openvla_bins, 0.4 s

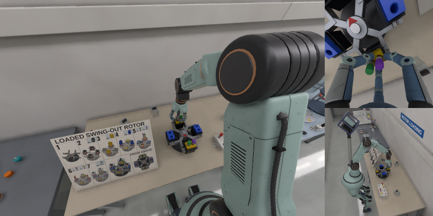R 98 68 693, -2 71 71, -71 -51 49, 25, tips 0 -21 146, 18 10 146, -18 10 146. Base. Camera 683, 0 -69 -73

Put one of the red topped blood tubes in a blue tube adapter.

129 118 117 128 128 128 47 128 128 128 128 128 128 128 128 128 128 128 128
